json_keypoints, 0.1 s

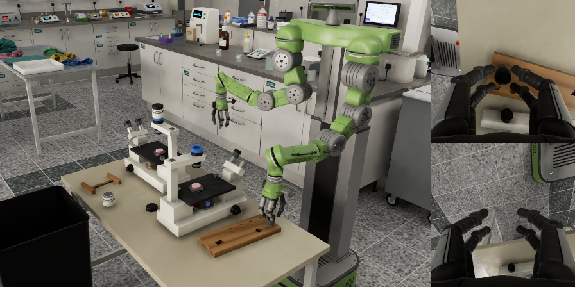R 179 -571 161, 0 0 -100, 20 98 0, 50, tips 19 -33 147, 18 33 146, -18 33 146, -18 -33 146. L 520 178 77, 0 0 -100, 99 16 0, 28, tips 18 22 147, 18 -22 147, -18 -22 146, -18 22 147. Base. Camera 1575 1134 976, -57 -72 -39, -79 62 2
{"right": {"points": [178.8, -571.2, 280.8, 171.9, -605.4, 160.8, 185.6, -537.1, 160.8], "thumb": [18.7, -32.9, 146.6], "index": [18.4, 32.7, 146.4], "middle": [-18.4, 32.7, 146.4], "ring": [-18.4, -32.6, 146.4]}, "left": {"points": [520.1, 178.6, 197.4, 544.0, 182.0, 77.4, 496.9, 174.2, 77.3], "thumb": [18.4, 21.9, 146.9], "index": [18.4, -21.8, 146.8], "middle": [-18.4, -21.8, 146.4], "ring": [-18.4, 22.0, 146.8]}, "base": [0.0, 0.0, 0.000]}

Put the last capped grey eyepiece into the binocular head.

{"right": {"points": [178.2, -571.2, 280.9, 171.5, -605.8, 160.9, 185.3, -536.8, 160.9], "thumb": [18.7, -33.4, 146.6], "index": [18.4, 33.4, 146.4], "middle": [-18.4, 33.4, 146.5], "ring": [-18.4, -33.4, 146.4]}, "left": {"points": [519.0, 178.1, 190.8, 543.5, 181.8, 71.0, 496.5, 174.0, 70.6], "thumb": [18.3, 22.0, 147.3], "index": [18.4, -22.1, 146.7], "middle": [-18.4, -22.0, 146.3], "ring": [-18.4, 21.9, 146.9]}, "base": [0.0, -0.1, 0.000]}
